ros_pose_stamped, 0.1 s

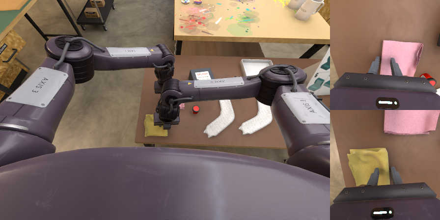R 359 16 18, 10 8 -99, 12 -99 -7, 34. L 518 11 17, 0 -7 -100, 0 -100 7, 31. Base. Camera 119 3 658, 45 2 -89, 5 -100 0
right_pose: {position: {x: 0.3586, y: 0.0159, z: 0.0185}, orientation: {x: -0.996, y: -0.060, z: -0.052, w: 0.036}}
right_gripper: {position: 0.0342}
left_pose: {position: {x: 0.5182, y: 0.0115, z: 0.0174}, orientation: {x: 0.999, y: -0.001, z: -0.002, w: 0.034}}
left_gripper: {position: 0.0314}
base: {forward: 0.0000, left: 0.0000, turn_left: 0.000}

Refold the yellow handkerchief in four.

right_pose: {position: {x: 0.3585, y: 0.0158, z: 0.0142}, orientation: {x: -0.996, y: -0.059, z: -0.052, w: 0.036}}
left_pose: {position: {x: 0.5173, y: 0.0115, z: 0.0132}, orientation: {x: 0.999, y: -0.001, z: -0.002, w: 0.034}}
